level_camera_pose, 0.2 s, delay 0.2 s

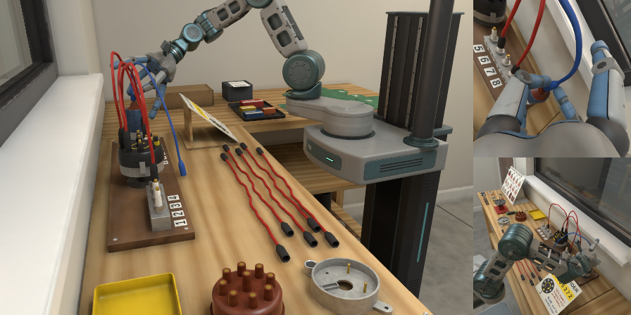R -308 242 1193, -61 53 -59, -69 1 72, 12, tips 0 -15 156, 97 0 156, 0 16 157, -98 0 155. Base. Camera 1283, -1 36 93, 100 2 0
R423561548439553441431501572012t500500500i500500500m500500500r500500500 B500500500

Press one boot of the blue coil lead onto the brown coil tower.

R423560547429566474466500594014m500500499
